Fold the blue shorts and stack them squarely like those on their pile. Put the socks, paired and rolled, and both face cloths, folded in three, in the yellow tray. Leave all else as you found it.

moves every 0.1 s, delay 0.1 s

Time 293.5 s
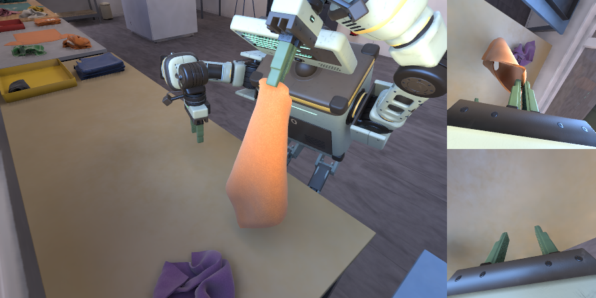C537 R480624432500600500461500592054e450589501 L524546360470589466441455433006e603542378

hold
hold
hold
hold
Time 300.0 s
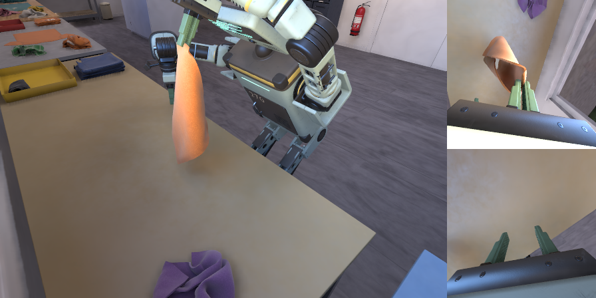C537 R447624499500600500482500598054e433589573 L475546420464589473429455447006e556542419

hold
hold
hold
hold
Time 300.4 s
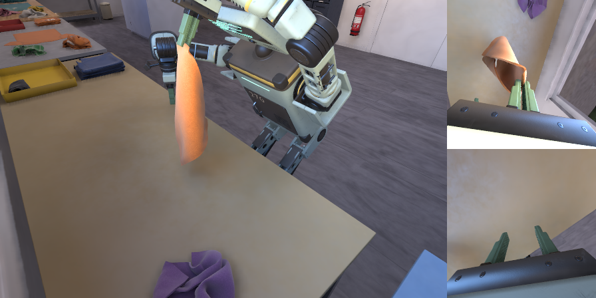C537 R447624499500600500482500598054e433589573 L475546420464589473429455447006e556542419

hold
hold
hold
hold
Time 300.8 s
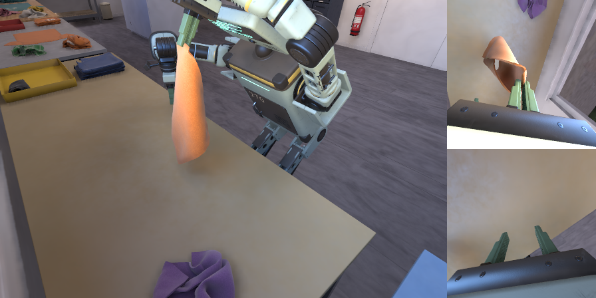C537 R447624499500600500482500598054e433589573 L475546420464589473429455447006e556542419

hold
hold
hold
hold
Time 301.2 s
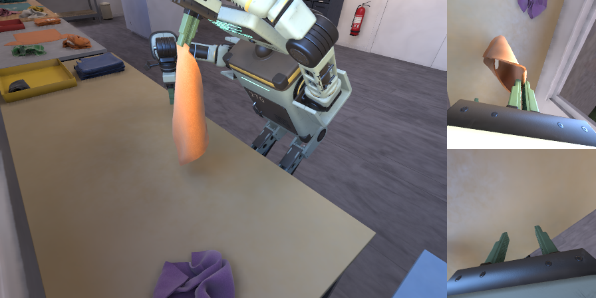C537 R447624499500600500482500598054e433589573 L475546420464589473429455447006e556542419

hold
hold
hold
hold
